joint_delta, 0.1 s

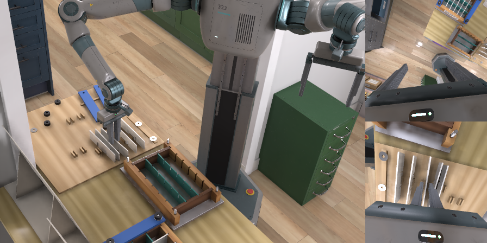R joints 75 64 -117 115 63 -57 1, 435 -384 916, 0 0 -100, 87 -50 0, 19. L joints 138 48 -120 92 -60 97 -143, 576 358 1454, 0 0 -100, 0 -100 0, 128. Torso joints 924. Base. Camera 1837 224 2320, -74 -17 -65, -28 96 7

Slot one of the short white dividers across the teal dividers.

R485494501488490511503500 L500501500501500499501500 B500500500
